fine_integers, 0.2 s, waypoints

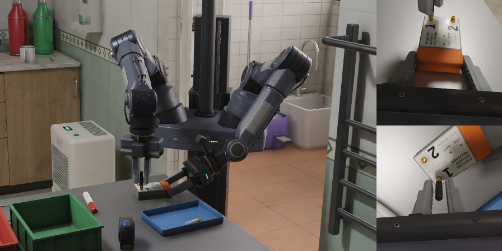R 647 -85 880, 0 0 -100, 8 100 0, 18. L 592 -19 840, 40 -80 -44, -89 -45 0, 64. Camera 2257 308 1504, -95 -16 -27, -17 99 2
64671,-8524,88045,1237,31359,-21,1786,59249,-1859,83996,19401,-11947,12064,6420

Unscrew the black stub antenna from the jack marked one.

64673,-8590,88080,9055,30068,-23,1786,59254,-1857,83968,19403,-11949,12065,5448
